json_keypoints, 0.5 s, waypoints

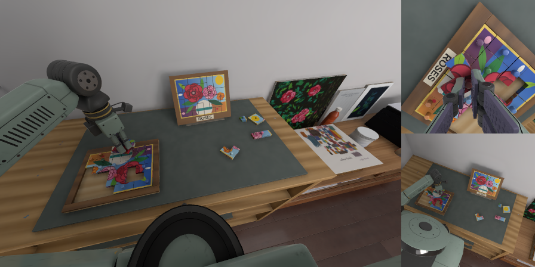R 578 195 86, 1 0 -100, -76 -65 -1, 9. Base. Camera 234 -16 466, 67 -14 -73, -20 -98 0
{"arm": {"points": [577.4, 194.8, 206.3, 589.3, 204.6, 86.4, 567.3, 186.1, 86.2]}, "base": [0.0, 0.0, 0.000]}

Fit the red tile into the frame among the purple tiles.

{"arm": {"points": [522.1, 185.2, 203.6, 532.1, 185.8, 83.6, 512.1, 185.8, 83.6]}, "base": [-0.2, -0.1, 0.000]}
